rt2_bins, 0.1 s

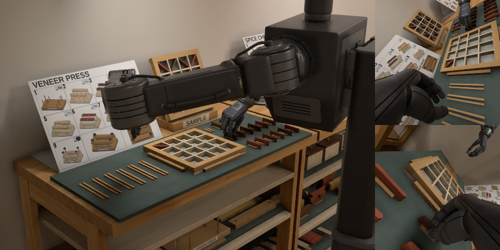R 430 -334 30, 19 6 -98, 26 96 11, 2, tips 12 32 105, 18 46 105, 3 47 104, -8 33 56, -18 33 51. L 519 108 164, 0 0 -100, -49 87 0, 13, tips 13 -27 105, 20 -52 106, 5 -52 105, -8 -34 56, -18 -33 50. Base. Camera -320 1216 705, 48 -80 -35, -86 -51 0

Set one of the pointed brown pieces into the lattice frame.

0 129 129 133 127 128 125 255 128 128 128 128 128 128 128 128 128 128 128 128 128 128 128 128 128 128 128 128 128 214 128 128 128 128 128 128 128 128 128 128 128 128 128 128 128 128 128 128
